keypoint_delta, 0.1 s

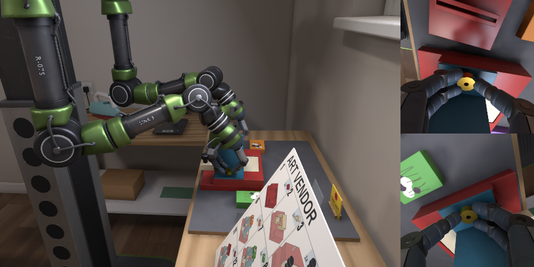R 64 426 737, 10 98 20, -89 -1 46, 14, tips 0 -16 143, 12 15 145, -12 15 145. L 88 427 909, -2 97 -22, 100 1 -5, 14, tips 0 17 143, 12 -14 145, -12 -14 145. Base. Camera 506, -2 39 92, 100 5 0

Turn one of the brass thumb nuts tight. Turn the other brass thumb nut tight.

R495500502495499500521499494t500500499i500501500m500501500 L503499500482499497508499502t500501500i500498500m500499500 B500500500
